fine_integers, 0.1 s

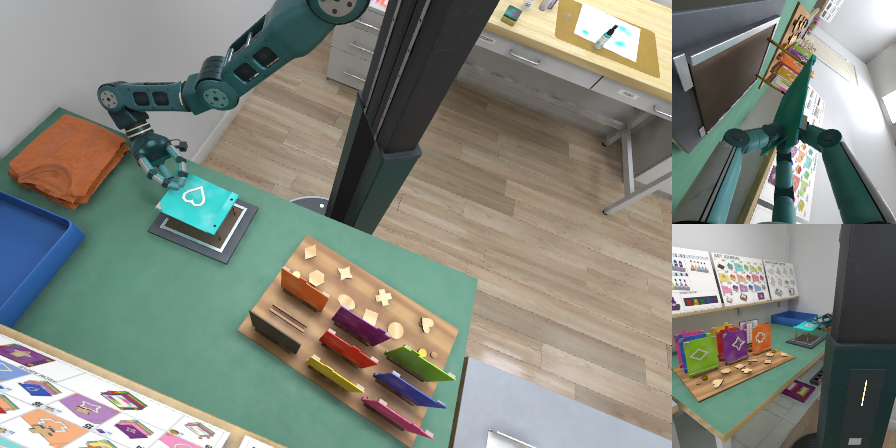R 432 54 109, -43 90 -8, -7 5 100, 0, tips 0 -9 152, 6 3 150, -5 3 151. Base. Camera 286 558 863, -25 -39 -89, -95 26 15
43189,5359,10859,5091,-20668,-19266,0,0,-900,15249,570,329,14996,-541,312,15137,0,0,0

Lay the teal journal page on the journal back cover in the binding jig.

43194,5353,10037,5168,-20795,-19183,3026,0,1932,13393,-2123,-1267,12601,2376,-1440,12436,-9,0,-4
